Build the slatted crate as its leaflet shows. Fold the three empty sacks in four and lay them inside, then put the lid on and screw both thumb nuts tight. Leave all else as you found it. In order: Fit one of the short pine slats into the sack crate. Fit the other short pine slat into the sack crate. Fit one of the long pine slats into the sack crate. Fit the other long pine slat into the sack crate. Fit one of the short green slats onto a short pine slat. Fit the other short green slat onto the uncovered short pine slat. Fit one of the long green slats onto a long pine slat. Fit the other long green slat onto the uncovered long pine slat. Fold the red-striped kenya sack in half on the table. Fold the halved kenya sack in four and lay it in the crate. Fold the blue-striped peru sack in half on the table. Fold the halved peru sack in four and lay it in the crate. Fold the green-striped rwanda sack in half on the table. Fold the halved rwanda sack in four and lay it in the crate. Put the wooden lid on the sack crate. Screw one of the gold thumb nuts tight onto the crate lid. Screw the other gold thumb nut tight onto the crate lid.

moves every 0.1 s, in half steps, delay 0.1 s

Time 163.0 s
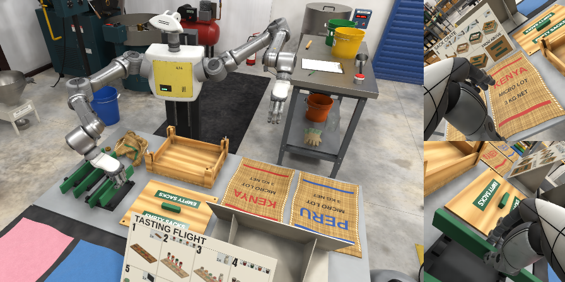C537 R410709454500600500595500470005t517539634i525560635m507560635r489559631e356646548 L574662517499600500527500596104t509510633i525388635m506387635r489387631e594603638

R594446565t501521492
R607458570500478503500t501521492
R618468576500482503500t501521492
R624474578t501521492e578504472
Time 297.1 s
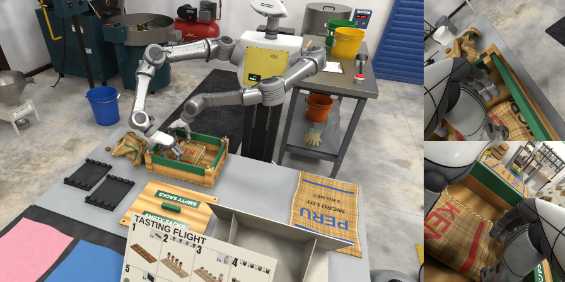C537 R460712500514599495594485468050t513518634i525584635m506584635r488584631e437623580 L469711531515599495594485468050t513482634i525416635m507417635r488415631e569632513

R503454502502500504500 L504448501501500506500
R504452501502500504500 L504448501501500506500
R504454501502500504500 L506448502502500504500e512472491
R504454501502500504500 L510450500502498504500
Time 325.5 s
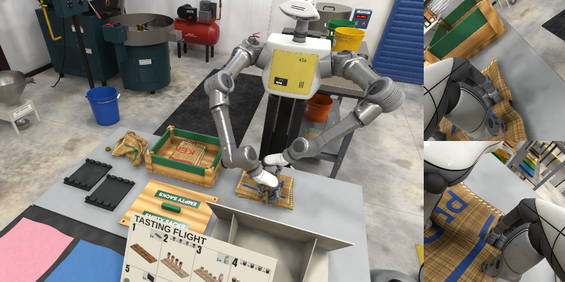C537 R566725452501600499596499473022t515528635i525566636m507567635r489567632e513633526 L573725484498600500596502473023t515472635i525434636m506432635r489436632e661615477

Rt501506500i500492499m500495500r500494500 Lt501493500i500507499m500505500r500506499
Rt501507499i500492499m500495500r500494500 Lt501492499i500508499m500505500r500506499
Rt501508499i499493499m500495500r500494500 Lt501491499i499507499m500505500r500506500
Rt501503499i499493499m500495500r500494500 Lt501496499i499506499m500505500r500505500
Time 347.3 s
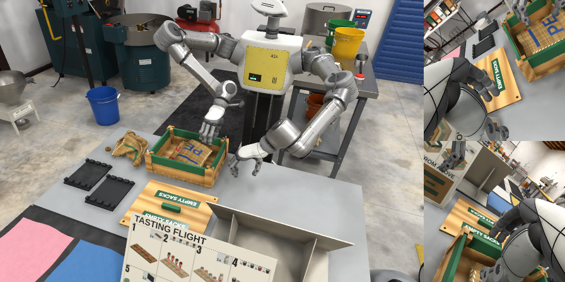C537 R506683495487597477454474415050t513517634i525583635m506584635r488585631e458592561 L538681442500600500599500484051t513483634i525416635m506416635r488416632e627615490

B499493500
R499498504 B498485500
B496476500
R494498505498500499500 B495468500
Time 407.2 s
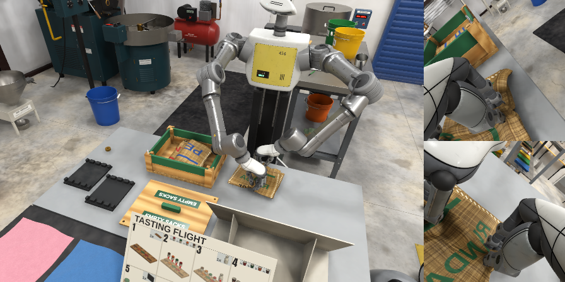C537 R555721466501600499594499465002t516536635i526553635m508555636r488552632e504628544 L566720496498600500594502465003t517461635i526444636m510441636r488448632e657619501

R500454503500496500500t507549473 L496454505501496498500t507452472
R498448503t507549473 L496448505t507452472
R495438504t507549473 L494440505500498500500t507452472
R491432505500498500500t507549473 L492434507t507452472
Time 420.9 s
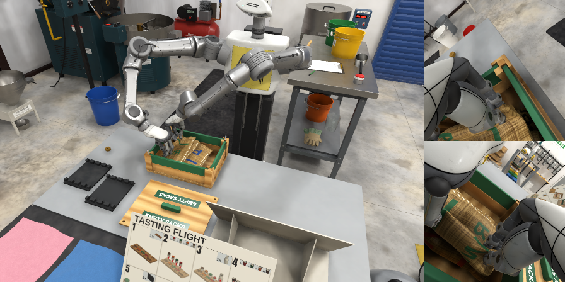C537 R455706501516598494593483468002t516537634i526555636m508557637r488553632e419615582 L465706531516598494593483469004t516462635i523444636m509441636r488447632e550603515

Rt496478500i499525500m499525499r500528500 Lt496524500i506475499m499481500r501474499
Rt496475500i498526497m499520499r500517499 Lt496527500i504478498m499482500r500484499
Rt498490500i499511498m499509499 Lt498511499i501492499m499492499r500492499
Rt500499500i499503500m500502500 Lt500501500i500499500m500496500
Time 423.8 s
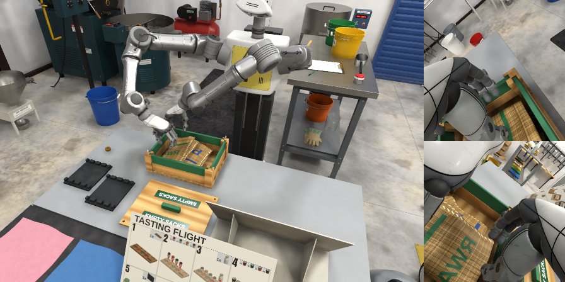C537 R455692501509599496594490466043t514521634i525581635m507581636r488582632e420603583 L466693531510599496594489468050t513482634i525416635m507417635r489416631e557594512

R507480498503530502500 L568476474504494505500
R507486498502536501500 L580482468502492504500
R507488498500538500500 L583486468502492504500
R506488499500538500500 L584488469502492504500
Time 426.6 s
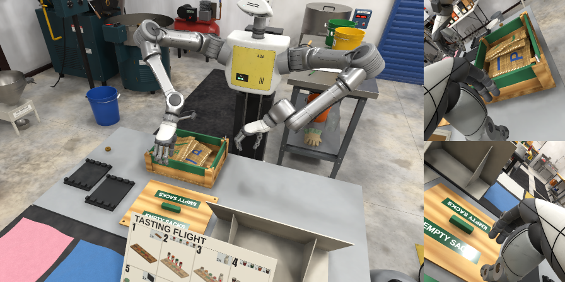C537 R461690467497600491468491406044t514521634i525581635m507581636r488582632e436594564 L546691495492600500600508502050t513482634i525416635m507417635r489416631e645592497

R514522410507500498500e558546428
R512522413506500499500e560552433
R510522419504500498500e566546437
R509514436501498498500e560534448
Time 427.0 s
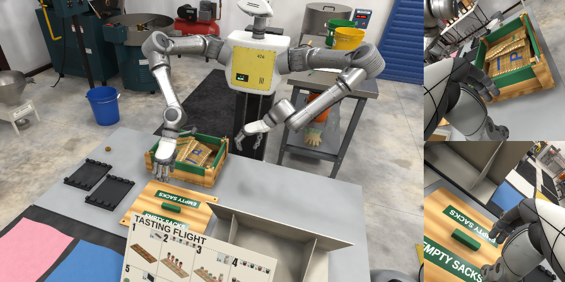C537 R464695449499600498468498405044t514521634i525581635m507581636r488582632e447602549 L546691495492600500600508502050t513482634i525416635m507417635r489416631e645592498

R507506458500498500500
R502500481500500500500
R501498496
hold
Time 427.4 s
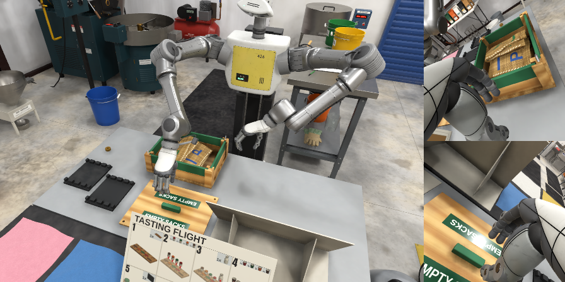C537 R465698439500600501468501405044t514521634i525581635m507581636r488582632e456606542 L546691495492600500600508502050t513482634i525416635m507417635r489416631e645592497

hold
hold
hold
R498498503 L498498503
R495498504 L495498504
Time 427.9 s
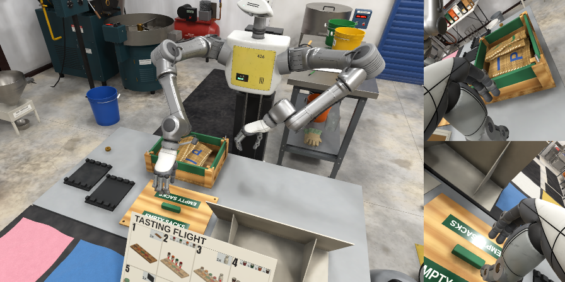C537 R465698439500600500468500405044t514521634i525581635m507581636r488582632e457606542 L546691495492600500600508502050t513482634i525416635m507417635r489416631e645592498

R496500505
hold
R499498504
hold
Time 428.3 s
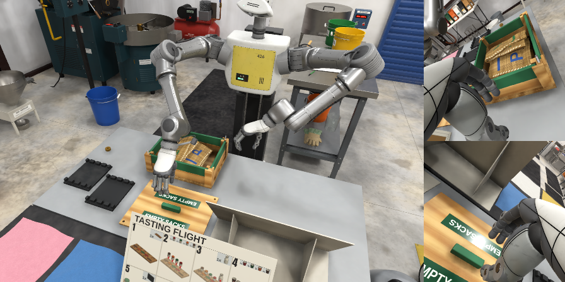C537 R464698439500600500468500405044t514521634i525581635m507581636r488582632e456607542 L545691495492600500600508502050t513482634i525416635m507417635r489416631e644592497

Rt500499500i500501500
Rt499494501i500507502m500504500r500496498
Rt497484502i501518502m500513501r500480489
Rt496475500i501522501m500523501r500465468
Rt496476498i500520499m500526500r500468450
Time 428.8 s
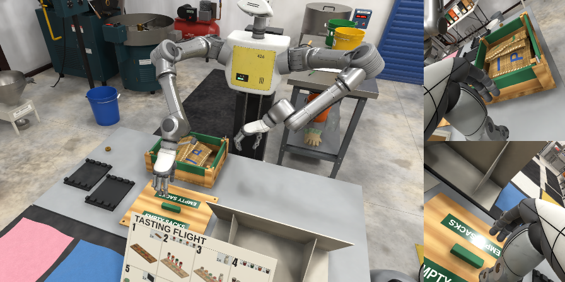C537 R464698439500600500468500405066t512510636i525594637m507590636r488568625e456607542 L546691495492600500600508502050t513482634i525416635m507417635r489416631e644592497

Ri500514497m500518498r501483457
Rr501496477
Rm500503499r501499493
Rr500501495
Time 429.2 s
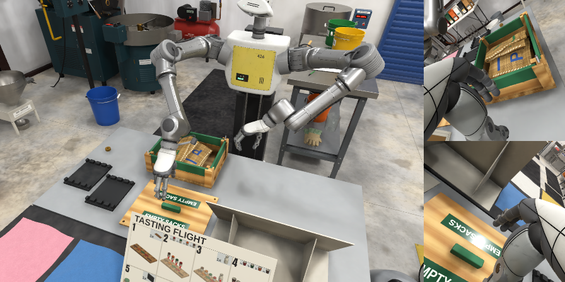C537 R464698439500600500468500405104t509490633i526612635m507612635r489543576e456607542 L546691495492600500600508502050t513482634i525416635m507417635r489416631e644592497

R500500503t501505501i500495501m500496501
R502504501t501508501i500491501m500492500r500501497
R502510501t502510501i500488501m500490500
R501518498499500502500t502510500i500489500m500490500
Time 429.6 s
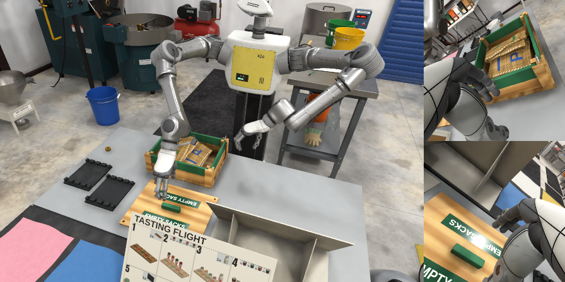C537 R465699439500600500468500405093t510496634i525605636m507607635r489544572e456607542 L546691495492600500600508502050t513482634i525416635m507417635r489416631e644592497

R501526496t502509500i500490500m500490500
R504532495t502509500i500490500m500489500
R504532495497500500500t502509500i500489500m500489500
R502530494t502510500i500489500m500489500
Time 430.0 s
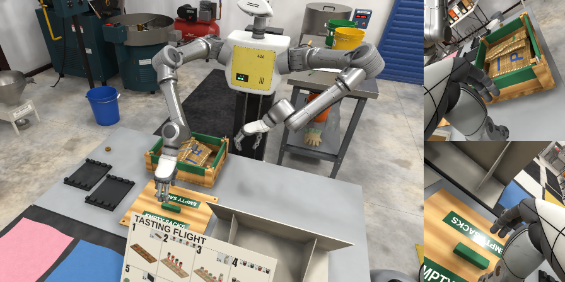C537 R465704437500600500468500405071t511507634i525593636m507595635r489543572e457612540 L546691495492600500600508502050t513482634i525416635m507417635r489416631e644592497

R502532494t502509500i500489500m500489500
R502532494t502510500i500495500m500495500
R501530496t500503500i500496500m500495500e520534488
R502526497t500503500m500496500e517530491
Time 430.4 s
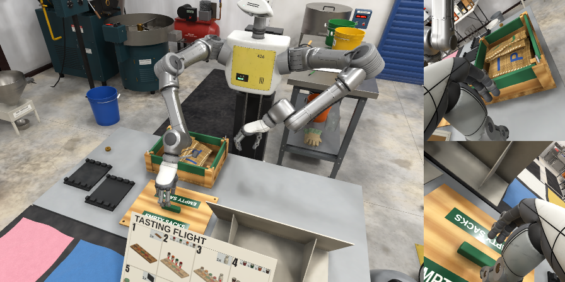C537 R465712435500600499468499405045t514520634i525580636m507582635r489543571e459619539 L546691495492600500600508502050t513482634i525416635m507417635r489416631e644592497

R503524500i500498500m500499500e515530491
R500522503497502500500t501512498i500494499m500495499r500500498e511528493
R499520504t500502500i500500499m500499500r500500499
R499520504i500502500r500500501
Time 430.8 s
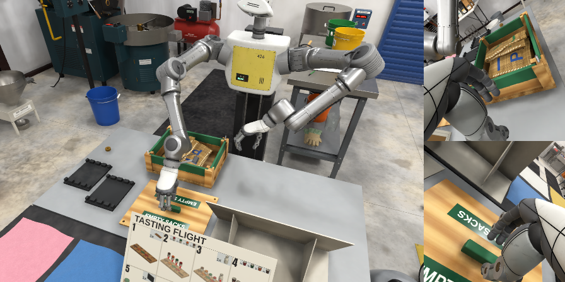C537 R466717434499600499468498405039t514523634i525577635m507579635r489543571e461623537 L546691495492600500600508502050t513482634i525416635m507417635r489416631e645592497

R499520504500500500500r500500501
R500518503
R502514504
R501510506
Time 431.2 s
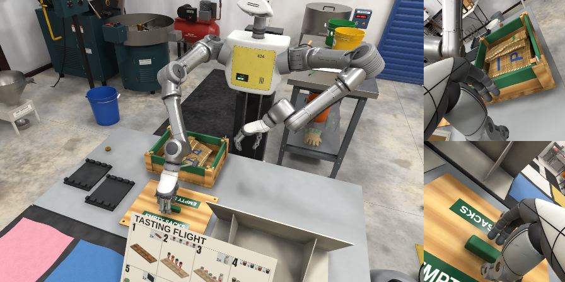C537 R466721434499600498467498405039t514523634i525579635m507578635r489543571e462627537 L546691495492600500600508502050t513482634i525416635m507417635r489416631e644592497

R499506504
hold
hold
hold
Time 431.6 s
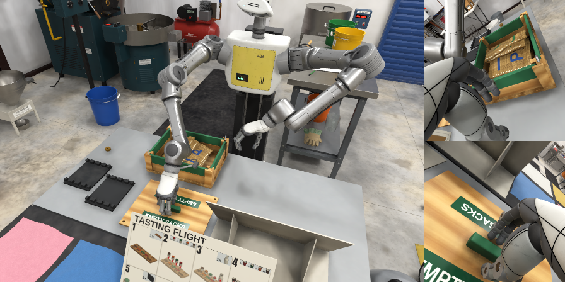C537 R465723434499600498467498405040t514523634i525579635m507578635r489543571e462629537 L546691495492600500600508502050t513482634i525416635m507417635r489416631e644592497

hold
hold
R501496506
R502496507
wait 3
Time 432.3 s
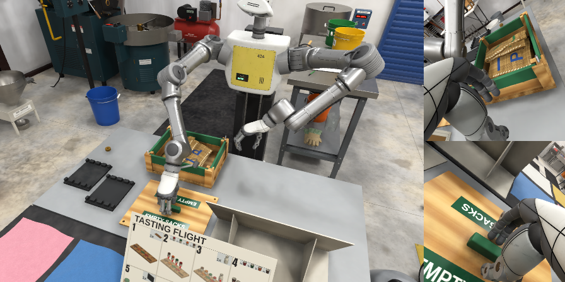C537 R466723434499600498467498405040t514523634i525579635m507578635r489543571e462629537 L546691495492600500600508502050t513482634i525416635m507417635r489416631e644592497

Rt501504500i500497500m500497500
Rt501506500i500495500m500495500
Ri500495500m500495500
Rt501505500i500495500m500495500
Rt501504500i500495500m500495500
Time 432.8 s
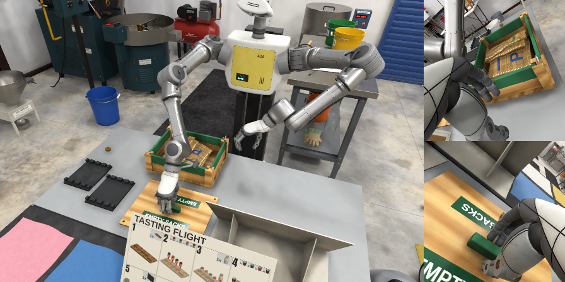C537 R466723434499600498467498405029t515528634i525574635m507573635r489543571e462629537 L546691495492600500600508502050t513482634i525416635m507417635r489416631e644592497

Rt501504500i500495500m500495500
Rt501504500i500495500m500495500
Rt501504500i500495500m500495500
Rt501504500i500495500m500495500
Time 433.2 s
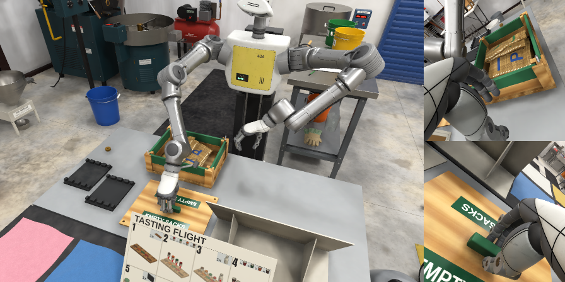C537 R466723434499600498467498405018t516533634i526568636m507568636r489543571e462629537 L546691495492600500600508502050t513482634i525416635m507417635r489416631e644592497

Rt501504500i500494500m500500499
Rt500505499i500497499m500497499
Rt502523492i498489496m500489495r500500498
Rt505538481i496482491m499481490r500500497
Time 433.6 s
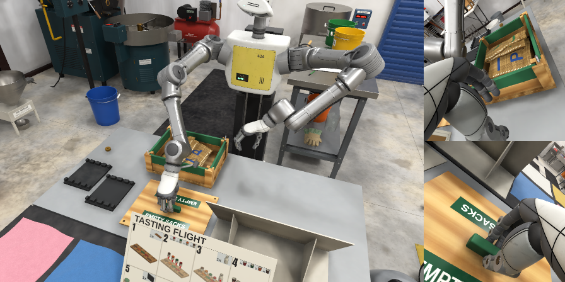C537 R466723434499600498467498405014t516534635i526565636m507566635r489543571e462629537 L546691495492600500600508502050t513482634i525416635m507417635r489416631e644592497

Rt506544476i496478490m499479489r500500497
Rt506543477m498479489r500500497
Rt506543477i496477490m498478489r500500497
Rt506543477r500500497
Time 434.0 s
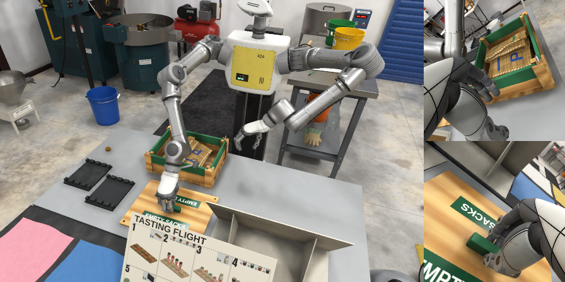C537 R466723434499600498467498406011t516537634i526564635m510564635r489544567e462629537 L546691495492600500600508502050t513482634i525416635m507417635r489416631e644592497

Rt506543476r500501497
Rt506544476i502477490r500501497
Rt506544476r500501497
Rt505543476r500501497
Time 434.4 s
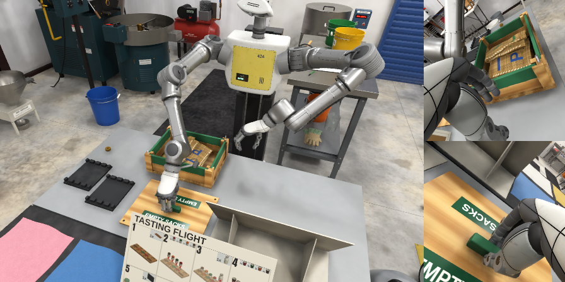C537 R466723434499600498468498405011t516537634i523564635m508564635r489545563e462629537 L546691495492600500600508502050t513482634i525416635m507417635r489416631e644592497

R500496503t505544476i496478490m497478488
R500492503t506544476i495479491r500501498
R502486504t506544476r500501499
R501476506t506544475
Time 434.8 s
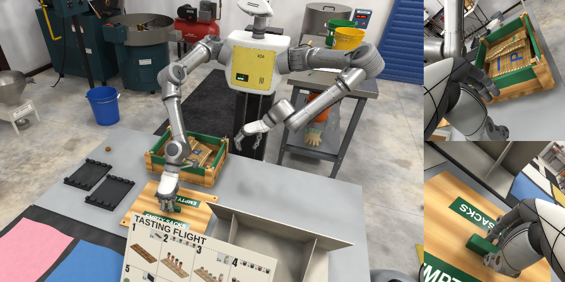C537 R466723434499600498467498406011t516536634i529563635m504564635r489546560e462629537 L546691495492600500600508502050t513482634i525416635m507417635r489416631e644592497

R499470504t506544476
R498464506t506544476
R498462506t506544475
R495458506t506544475
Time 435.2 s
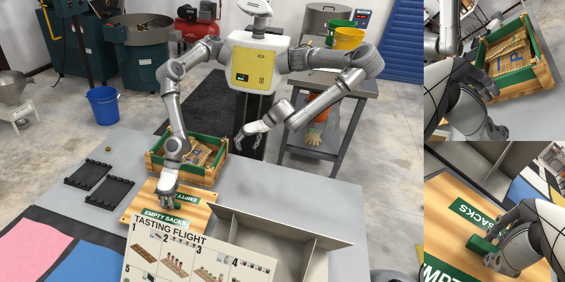C537 R466717434499600498467498406011t516536634i530563635m503564635r489546560e461625538 L546691495492600500600508502050t513482634i525416635m507417635r489416631e644592497

R495456509t506544475i492479490e499470502
R490450510t506544475e498464503
R491446511t506544476i492478490e498462503
R490444510t506544476
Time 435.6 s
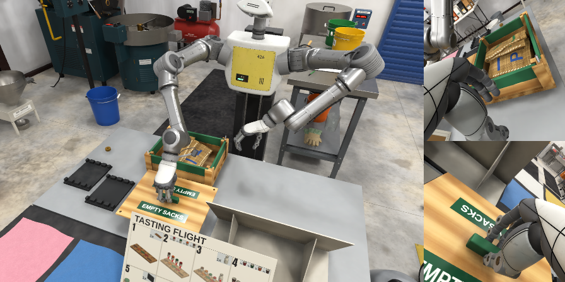C537 R464708435499600498467498405011t516536634i528564635m503564635r489546560e459617539 L546691495492600500600508502050t513482634i525416635m507417635r489416631e645592497

R490446510t506544476i495477489
R490446510t505543476i498475489
R490446510t505543476m503480489
R491448511t505544476i495477489
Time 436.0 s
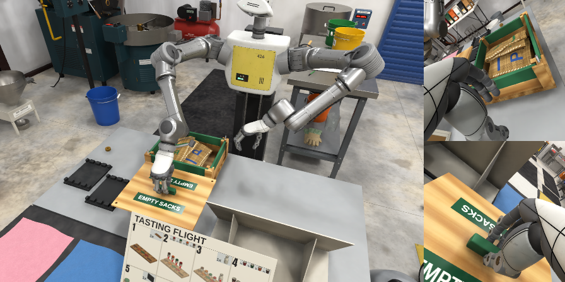C537 R462699436499600498467498406011t516536634i526564635m503564635r489546560e456609542 L545691495492600500600508502050t513482634i525416635m507417635r489416631e645592497

R491454511t505543476i502475489m503480489
R494466508t504542477i505473488e503484502
R496478505t503542477e509492495
Rt503542477i496477489
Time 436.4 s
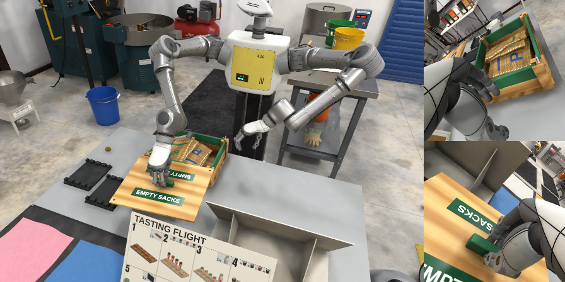C537 R460690438499600498467498406011t516537634i525564635m507565636r489546560e454603544 L545691495492600500600508502050t513482634i525416635m507417635r489416631e645592497

Rt503543477i500477490
Rt503543477
Rt503543477m498479489
R499494507t503543477i492480491m496478488
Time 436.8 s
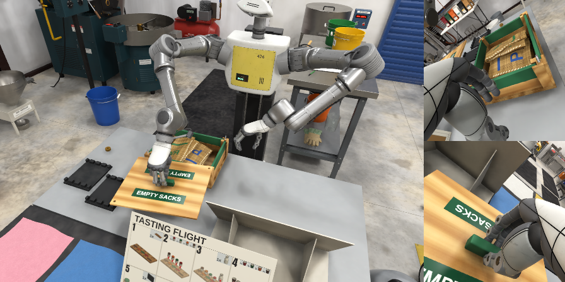C537 R460689437499600498467498406011t516536634i531561635m509565636r489546560e455602544 L545691495492600500600508502050t513482634i525416635m507417635r489416631e645592497

R500494510t503544476i490483492m497476487
R500494513498498499500t504544476i492480491m497477487
R501494518t504543476i497478490m496478488
R502490527497496500500t503543476
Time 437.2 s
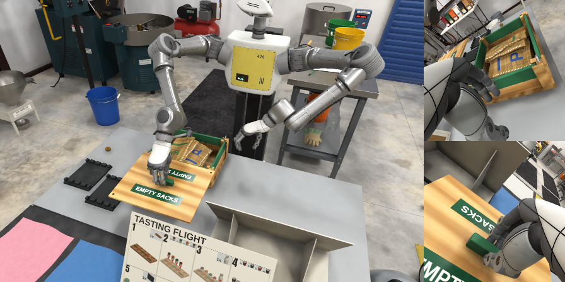C537 R460689439500600498468498405011t516536634i526564635m508564636r489546560e454601545 L546691495492600500600508502050t513482634i525416635m507417635r489416631e645592497

R503488535496496499500t504544476i494480491
R503488542497496498500t504544476m496477487
R502488547497494498500t504544476
R504490551497494498500t504544476e470488530
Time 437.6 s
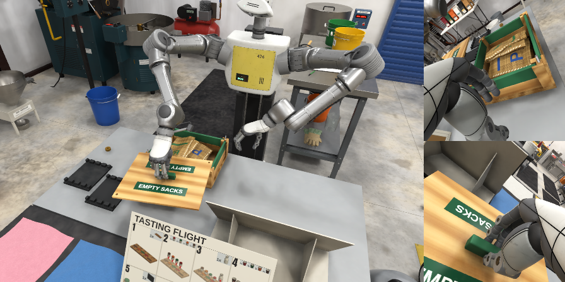C537 R461688446500600495471496404011t516536634i528563635m508565636r489546560e448599550 L545691495492600500600508502050t513482634i525416635m507417635r489416631e645592497

R507492553497496498500t504544476i493479490
R511492554t505544476
R514494557500498500500t505544476
R516494558t504544476i500477489
